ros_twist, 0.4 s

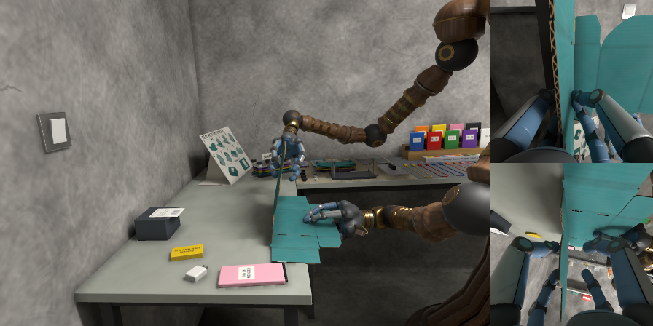R 713 -136 951, 14 77 -63, -81 45 37, 70, tips 0 -45 179, 44 0 179, 0 45 179, -45 1 179. L 640 -1 800, 100 3 -2, -1 71 71, 2, tips 0 10 179, 12 -1 179, 1 -12 178, -10 0 178. Base. Camera 701 992 1236, 14 -97 -21, -99 -13 -8

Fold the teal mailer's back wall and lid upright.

right_twist: {linear: {x: 0.091, y: 0.007, z: 0.020}, angular: {x: 0.12, y: 0.50, z: -0.13}}
right_gripper: {position: 0.070}
right_thumb: {thumb_x: 0.000, thumb_y: 0.000, thumb_z: 0.000}
right_index: {index_x: 0.000, index_y: 0.000, index_z: 0.000}
right_middle: {middle_x: 0.000, middle_y: 0.000, middle_z: 0.000}
right_ring: {ring_x: -0.001, ring_y: -0.003, ring_z: 0.000}
left_twist: {linear: {x: -0.001, y: -0.001, z: -0.001}, angular: {x: -0.01, y: -0.04, z: 0.00}}
left_gripper: {position: 0.000}
left_thumb: {thumb_x: 0.000, thumb_y: 0.000, thumb_z: 0.000}
left_index: {index_x: 0.000, index_y: 0.000, index_z: 0.000}
left_middle: {middle_x: 0.000, middle_y: 0.000, middle_z: 0.000}
left_ring: {ring_x: 0.000, ring_y: -0.002, ring_z: -0.002}
cmd_vel: {linear: {x: 0.000, y: 0.000}, angular: {z: 0.000}}
